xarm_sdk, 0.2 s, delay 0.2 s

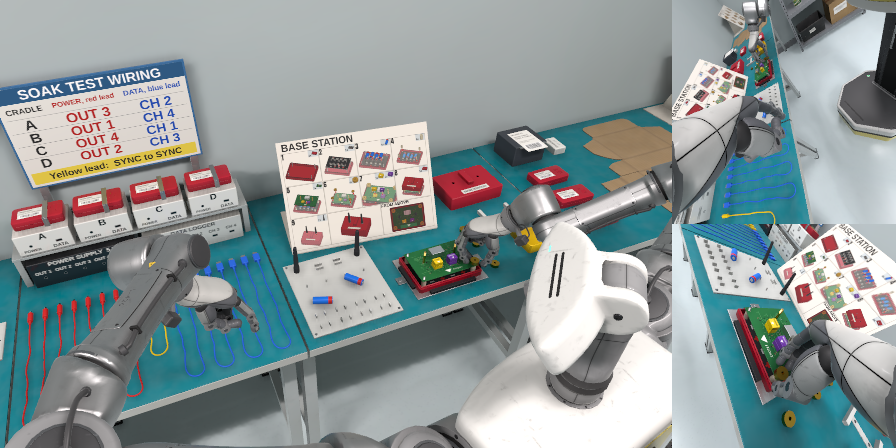R 523 -357 53, -1 0 -100, 89 46 -1, 26, tips 15 30 134, 25 72 136, 7 72 135, -11 44 71. L 511 321 232, 0 14 -99, -6 99 14, 0, tips 27 -85 102, 31 -119 131, 6 -44 70, -11 -41 63. Base. Camera -113 455 998, 65 -40 -65, -54 -84 -1
right.set_servo_cartesian([523.4, -356.5, 52.7, -179.2, -0.2, 117.5])
right.set_gripper_position(211)
right.move_thumb(15.1, 29.6, 133.9)
right.move_index(25.2, 71.5, 135.5)
right.move_middle(6.8, 71.6, 134.9)
right.move_ring(-10.7, 43.6, 71.2)
left.set_servo_cartesian([511.3, 320.7, 231.6, 171.7, 0.7, -176.3])
left.set_gripper_position(0)
left.move_thumb(27.2, -85.3, 102.3)
left.move_index(31.2, -118.8, 130.9)
left.move_middle(5.6, -43.6, 70.3)
left.move_ring(-10.6, -41.1, 63.3)
base.move(0.0, 0.0, 0.0)

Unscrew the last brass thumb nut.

right.set_servo_cartesian([524.5, -356.2, 52.8, -180.0, 0.0, 73.6])
right.move_thumb(15.6, 29.6, 134.0)
right.move_index(25.5, 71.1, 134.7)
right.move_middle(6.8, 71.4, 134.9)
right.move_ring(-10.7, 43.2, 70.6)
left.set_servo_cartesian([512.0, 320.8, 231.0, 171.8, 0.6, -176.3])
left.move_thumb(27.3, -85.5, 102.6)
left.move_index(31.2, -119.0, 130.9)
left.move_middle(6.3, -43.3, 69.6)
left.move_ring(-10.5, -40.2, 64.1)
base.move(0.0, 0.1, 0.0)
